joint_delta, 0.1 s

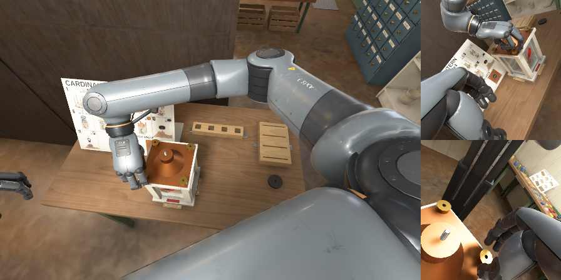R joints 71 26 -74 93 114 -86 -91, 392 65 1075, -4 2 -100, -97 22 4, 30, tips 17 24 124, 26 70 125, 6 70 124, -13 40 67. L joints 93 124 -122 120 -47 45 104, 386 329 1168, -1 1 -100, -50 87 1, 45, tips 17 -16 123, 26 -77 125, 6 -77 125, -13 -40 66. Torso joints 854. Base. Head -23 57. Camera 115 -27 1595, 50 -21 -84, -39 -92 0

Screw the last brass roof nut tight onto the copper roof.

R534429475432496392344501t500500500i500500500m500500500r500500499 L500501501501499501502500t500500500i501500500m500500500r500500500 B500500500
